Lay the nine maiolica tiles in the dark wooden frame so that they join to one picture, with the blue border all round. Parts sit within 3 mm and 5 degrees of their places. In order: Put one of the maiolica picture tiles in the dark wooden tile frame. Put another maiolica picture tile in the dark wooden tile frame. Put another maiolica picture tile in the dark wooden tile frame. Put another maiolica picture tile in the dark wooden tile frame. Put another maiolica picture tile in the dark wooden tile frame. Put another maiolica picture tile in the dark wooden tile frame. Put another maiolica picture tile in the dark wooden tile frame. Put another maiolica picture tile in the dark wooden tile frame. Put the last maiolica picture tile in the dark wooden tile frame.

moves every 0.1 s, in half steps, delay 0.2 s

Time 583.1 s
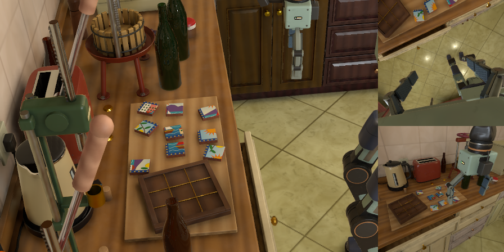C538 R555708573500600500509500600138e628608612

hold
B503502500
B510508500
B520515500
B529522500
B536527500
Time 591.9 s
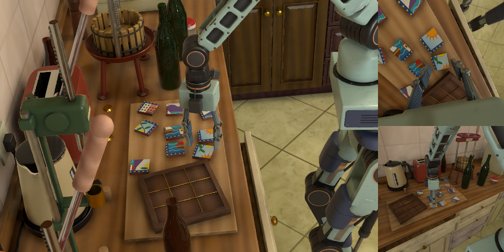C538 R493760563501600500596499473062e556627565

R497530501
R501522498
R500512500
R500504500499500502481
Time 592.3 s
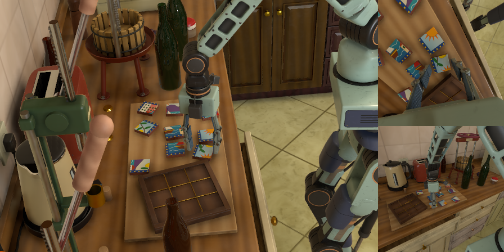C538 R493765563501600501596499473062e553630563

hold
R501500503
hold
hold
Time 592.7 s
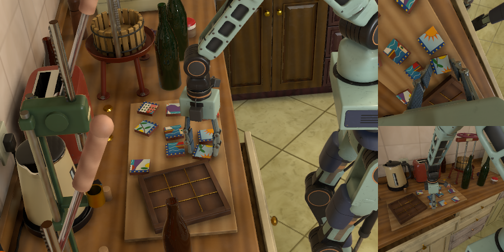C538 R493766563500600500596500473052e552630563

hold
hold
hold
R500474500
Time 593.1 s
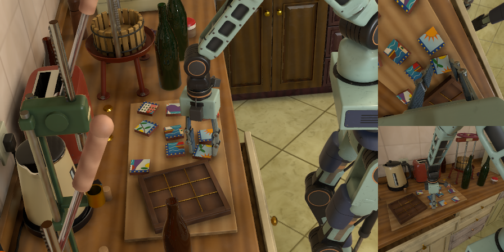C538 R493766563500600500596500473051e552630563

R499446497
R490436480501494498500
R476444458501486498500
R461466439500478500500
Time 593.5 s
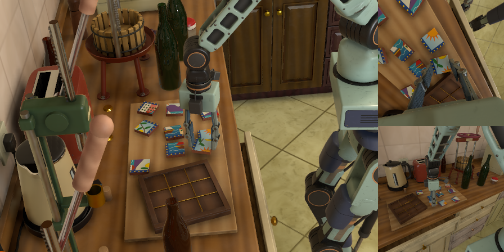C538 R493759563500600500596500474051e555627564

R455488426500474500500
R451498418500472500500
R451500418499472502500
R453500421499472502500
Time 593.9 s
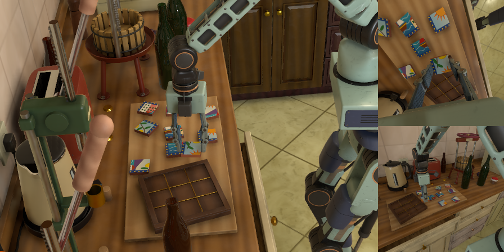C538 R484752548501600501600499491051e555629561

R453500421497472501500
R451502420497474501500
R454504424499474502500
R462512437499478502500
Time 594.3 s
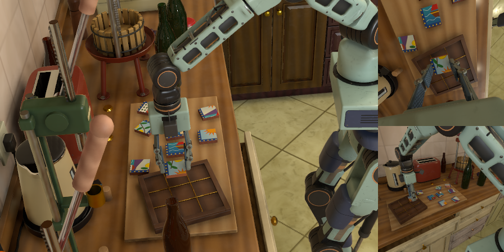C538 R474753530501600501599499512051e548639554

R473520453497484501500
R483520475497492501500
R491516489
R497508497500498500500
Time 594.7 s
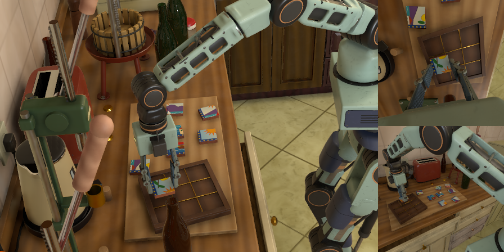C538 R466756518500600500596500527051e542651549

hold
hold
hold
hold
R500506500
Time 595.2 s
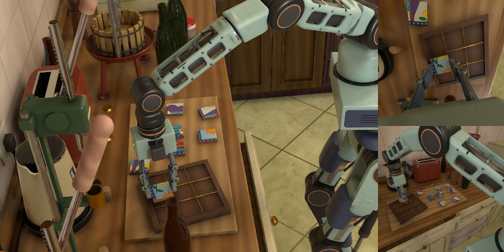C538 R466758517500600500596500528051e541654549

R497512501
R497516501
R498516499
R498514499
R500512500
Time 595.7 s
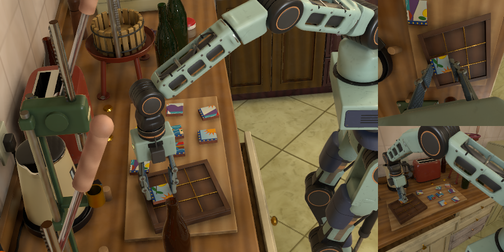C538 R465760517500600500596499528051e540655548

hold
hold
hold
hold
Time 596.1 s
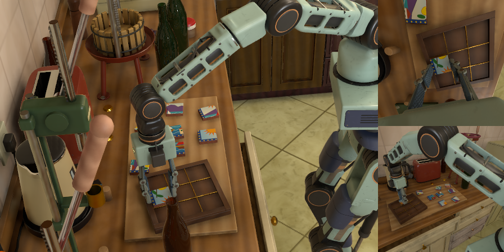C538 R465762517500600500596500528051e539656548

R500502500500500500510
R500502500500500500508
hold
hold
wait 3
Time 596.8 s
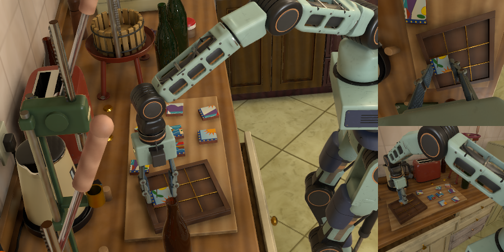C538 R465763517500600500596500528055e539656548

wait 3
R500480500
R501462504500502500507
R501462528
R504474556500504500500
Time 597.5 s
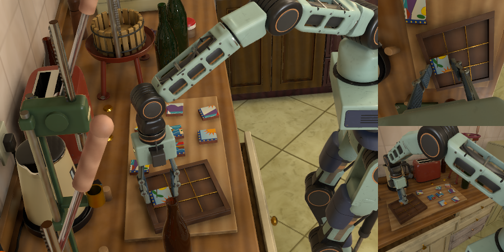C538 R465761517500600500596500528059e540655548

R506488584500508500500
R507496599500510500500
R506500608501510498500
R506500608501510498500
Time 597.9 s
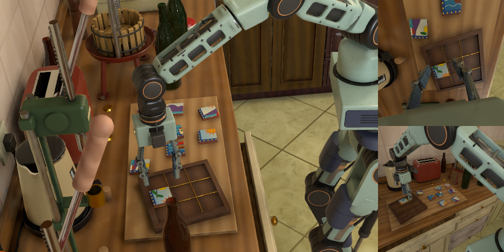C538 R466755529500600500597500524066e542647554

R508500608500510500500
R509500606500510500500
R508500610501510498500
R506500609501510498500
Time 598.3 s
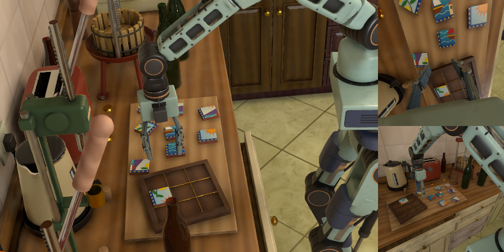C538 R467755552500600500599500517066e543639564

R508500608502510501500
R508500608502508501500
R507500606500508500500
R507500606501510498500
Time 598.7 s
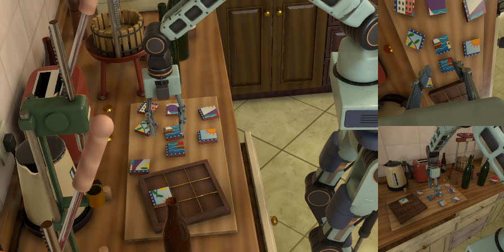C538 R469755577500600500600500509066e542635574

R508502610501510498500
R508506604500510500500
R507514587502508501500
R506520559502506501500
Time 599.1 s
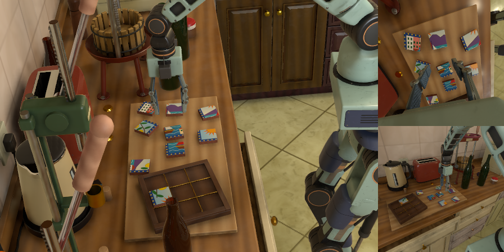C538 R471755600500600500600500502066e541634584

R502520532
R501516515
R499508504
hold
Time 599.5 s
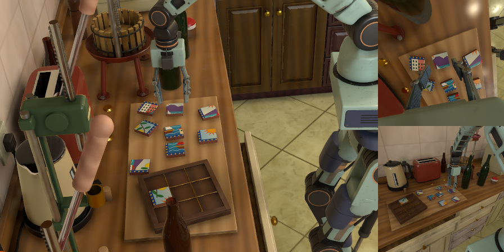C538 R472759615500600500600500497066e538636591

hold
hold
R502516501
R503530499
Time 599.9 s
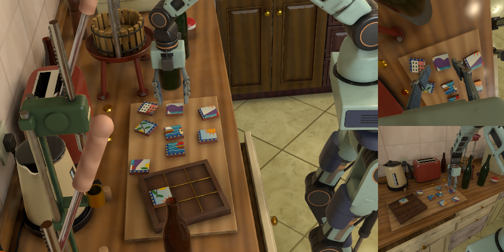C538 R472760615500600500600500497066e538636591

R501532498
R501522498
R498512499
R500504500500500500477
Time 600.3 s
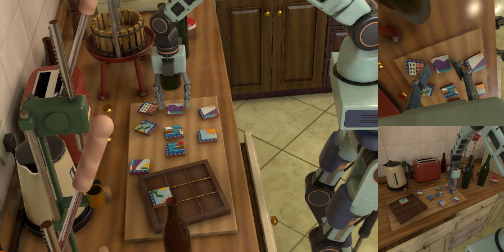C538 R472765615500600500600500497066e536638591

R501500498
R501500498
hold
hold
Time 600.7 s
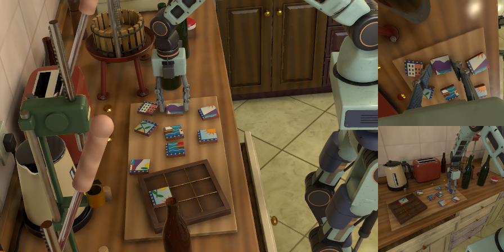C538 R472766615500600500600500497054e535639591

R500474500500500500490
R500446494500498500490
R503436473500484500500
R504444449500470500500
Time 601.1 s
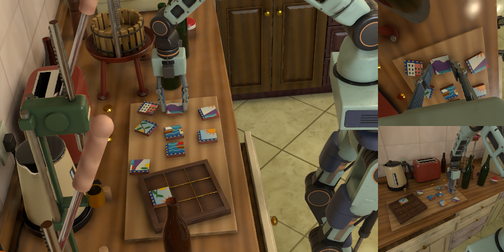C538 R472764615500600500600500497051e536638591

R505466422500456500500
R507488403500444500500
R507500397501440498500
R507500397501440498500
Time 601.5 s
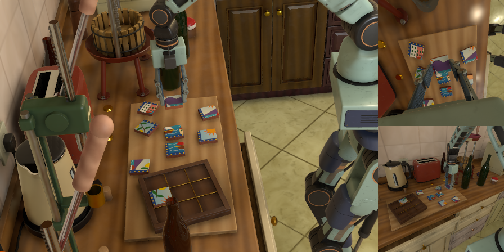C538 R473753604500600500598500518051e543631587

R507500397498442499500
R507500397498442499500
R506498399498442499500
R506498399498440499500
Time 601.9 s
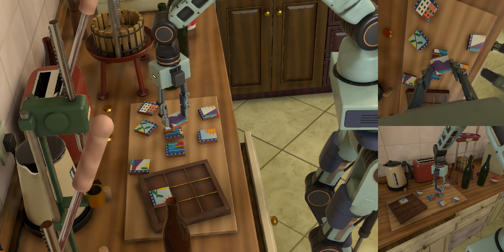C538 R474753581500600500580499561051e545630581

R507500397499440502500
R508500395499440502500
R507500397498442499500
R506500399498442499500
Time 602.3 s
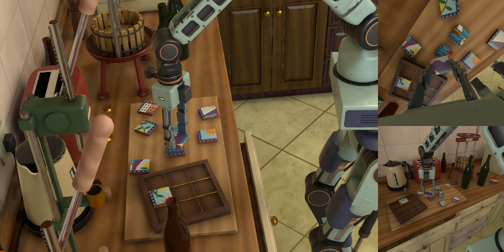C538 R476753558500600500544500590051e546631575

R506502399500442500500
R508504401500444500500
R506512420497454501500
R502520444497466501500
